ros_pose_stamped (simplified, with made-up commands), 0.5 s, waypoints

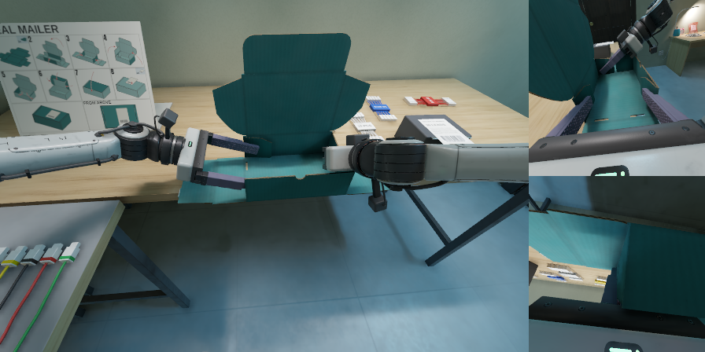R 585 -168 800, 79 9 -60, -11 99 0, 2. L 513 31 820, 11 -94 -34, -99 -12 0, 115. Base. Head 1 46. Camera 149 2 1159, 70 1 -72, 2 -100 0
right_pose: {position: {x: 0.5847, y: -0.1684, z: 0.8004}, orientation: {x: -0.047, y: 0.894, z: 0.025, w: 0.445}}
right_gripper: {position: 0.0025}
left_pose: {position: {x: 0.5135, y: 0.0305, z: 0.8198}, orientation: {x: 0.611, y: -0.544, z: 0.430, w: 0.383}}
left_gripper: {position: 0.1152}
base: {forward: 0.0000, left: 0.0000, turn_left: 0.000}
head: {pan: 0.019, tilt: 0.801}

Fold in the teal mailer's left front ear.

right_pose: {position: {x: 0.5839, y: -0.1699, z: 0.7898}, orientation: {x: -0.045, y: 0.900, z: 0.023, w: 0.434}}
right_gripper: {position: 0.0001}
left_pose: {position: {x: 0.5138, y: 0.0308, z: 0.8184}, orientation: {x: 0.609, y: -0.549, z: 0.425, w: 0.384}}
left_gripper: {position: 0.0648}
base: {forward: -0.0001, left: 0.0000, turn_left: 0.000}
head: {pan: 0.021, tilt: 0.799}
